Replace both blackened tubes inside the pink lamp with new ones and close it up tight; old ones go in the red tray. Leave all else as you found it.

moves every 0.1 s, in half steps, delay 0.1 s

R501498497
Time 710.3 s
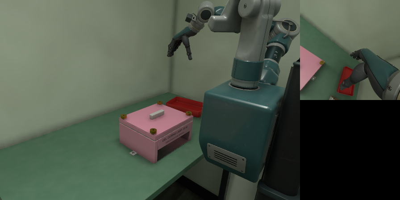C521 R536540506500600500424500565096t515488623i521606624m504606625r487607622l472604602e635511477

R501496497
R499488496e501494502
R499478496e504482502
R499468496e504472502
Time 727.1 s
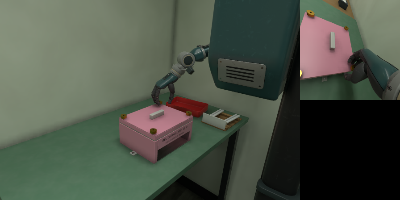C521 R519593486503600501403503478038t515520624i521572625m504574626r487575622l473575609e616514502

R449502539498500501500m500499500
R486504541499500506500
R516502523500500507500
R517498508
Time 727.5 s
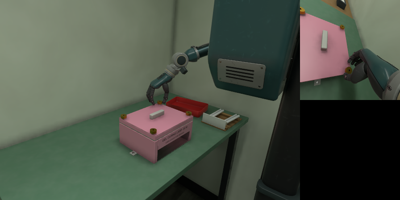C521 R514594493500600500403501478037t515520624i521573625m504573625r487573622l473575609e613515503

hold
hold
hold
hold
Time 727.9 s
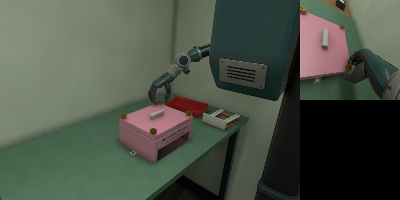C521 R515593494500600500403500478037t515520624i521573625m504573625r487573622l473575609e614515503

R516498492501500497500
R529496483502500492500e515486497
R529496454
R514498435
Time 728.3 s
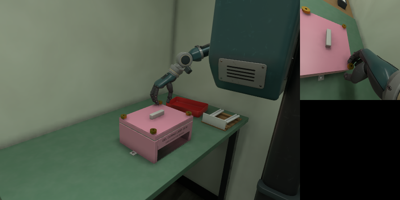C521 R519593490503600501403503478039t515520624i521573625m503577626r487574622l473575609e616513502

R474500472m501495499
R441500530m500499499r501497499
R467500573
R521502578
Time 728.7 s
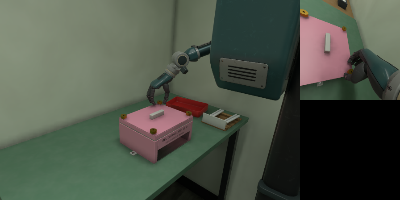C521 R512593493504600501403504477038t517519625i521573625m504572625r487573621l473575609e610515504

R547498524
R544498454
R525500416
R510502414i501490499m501498500e496500501
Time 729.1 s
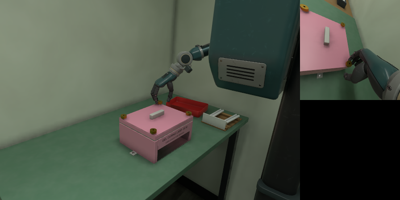C521 R519593491503600501403503478042t515520624i521575626m502580626r487574621l473575609e617514502

R471500464i500496499m502492499
R439502527i500499500r501497500
R467500573i500501500m500500501
R521500578m500501500
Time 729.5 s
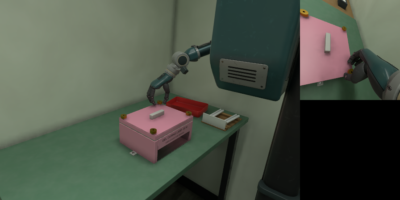C521 R513593493504600501403504477038t517519625i521572625m504572625r488573621l473575609e610515504

R547498524
R542500452
R524500414
R508502412i501490499
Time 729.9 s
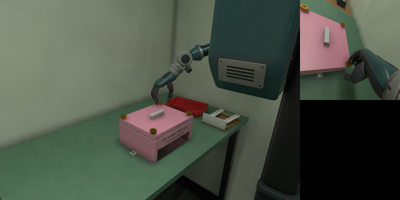C521 R519593491503600501402503478042t515520624i521575625m503580626r487574621l473575609e617514502

R471500464m501492499e463504510
R440502526i500499500
R467500573i500501500m500499500
R523502576
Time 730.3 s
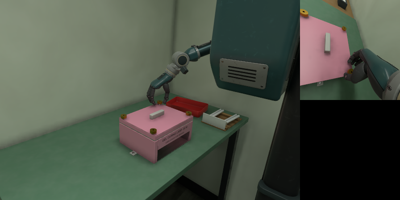C521 R513593493504600501403504477038t517519625i521572625m504572625r488573621l473575609e610514504

R546498522m500501500
R542498452
R524500414
R508502412i501490500
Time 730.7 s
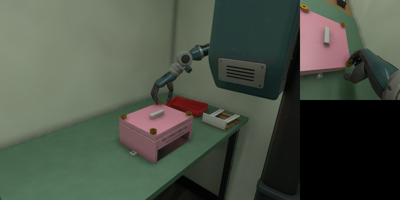C521 R519593491503600501402503478042t515520624i521575625m503580626r487574621l473575609e617513502

R471500464i500496500m501492498
R440500526i500499500m500498500e439502517
R468500570i500501500e470496508
R521500578e521492495
